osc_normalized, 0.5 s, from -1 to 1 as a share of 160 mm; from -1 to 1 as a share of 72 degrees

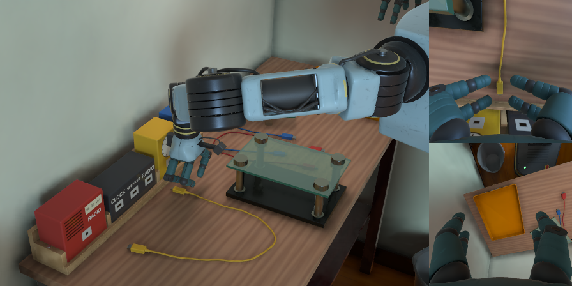R 363 -393 1078, 0 0 -100, 0 100 0, 112, tips 19 -66 131, 19 66 131, -19 66 131, -19 -66 131. L 455 315 816, -2 -1 -100, -35 94 0, 25, tips 19 21 109, 19 -21 109, -19 -21 109, -19 20 109. Base. Camera -352 1058 1599, 60 -61 -52, -71 -70 1

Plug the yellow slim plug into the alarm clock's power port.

[0.000, 0.000, 0.000, 0.000, 0.000, 0.000, -1.00, 0.000, 0.000, 0.000, 0.000, 0.000, 0.000, 0.000, 0.000, 0.000, 0.000, 0.000, 0.000, 0.002, -0.003, -0.213, -0.004, -0.003, -0.012, 0.55, 0.000, 0.000, 0.000, 0.000, 0.000, 0.000, 0.000, 0.000, 0.000, 0.000, 0.000, 0.000, 0.000, 0.000, 0.000]
